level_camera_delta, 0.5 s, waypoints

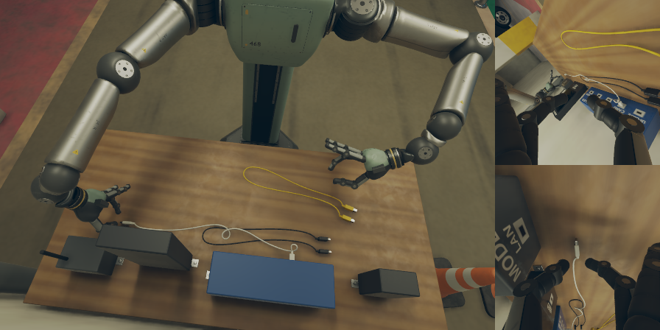R -396 834 249, 26 97 -2, 4 1 100, 22, tips 0 -21 145, 23 99 132, 0 19 147, -23 99 132. L 289 735 359, -87 49 -7, 41 62 -67, 27, tips 0 23 145, 23 -101 131, 0 -22 146, -23 -101 131. Base. Camera 1724, 2 88 47, 100 -2 0

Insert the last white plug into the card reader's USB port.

R510553499500502501499t500500500i500504497m500499500r500504497 L501500499500500500501t500500500i500498498r500498498 B500500500
